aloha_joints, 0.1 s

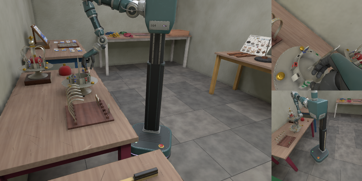R joints -11 108 -70 132 -13 -61 160, 195 -472 916, 4 -5 -100, 55 -83 7, 15, tips 15 32 125, 24 62 126, 6 62 125, -10 41 65, -21 39 59. Torso joints 818. Base. Camera 1393 114 1308, -90 -17 -40, -20 98 3
[-0.191, 1.884, -1.214, 2.296, -0.221, -1.057, 2.788, 0.15, 0.015, 0.032, 0.125, 0.024, 0.062, 0.126, 0.006, 0.062, 0.125, -0.010, 0.041, 0.065, -0.021, 0.039, 0.059, 0.818, 0.000, 0.000, 0.000]

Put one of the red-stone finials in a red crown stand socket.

[-0.169, 1.846, -1.130, 2.315, -0.112, -1.091, 2.676, 0.15, 0.015, 0.032, 0.125, 0.024, 0.061, 0.126, 0.006, 0.062, 0.125, -0.010, 0.040, 0.066, -0.021, 0.039, 0.059, 0.818, 0.000, 0.000, 0.000]
